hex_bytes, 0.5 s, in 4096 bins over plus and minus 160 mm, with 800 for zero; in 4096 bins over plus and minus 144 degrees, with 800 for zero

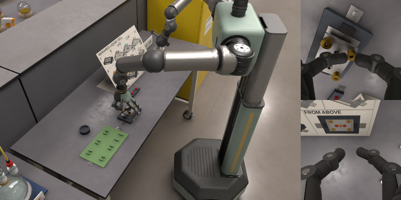R 33 1003 1585, -41 89 19, 42 0 91, 17, tips 0 -18 145, 23 103 129, 0 16 146, -23 102 130. L -148 1093 1109, 0 100 0, -100 0 5, 9, tips 0 15 129, 23 -87 141, 0 -12 130, -23 -87 140. Base. Camera 1146, 0 67 74, 100 0 0

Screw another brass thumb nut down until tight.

800800800800800800DD68008008008008008008008008008008008008077FF8027FF803B69FFF800800800800800800800800800800800800800800800
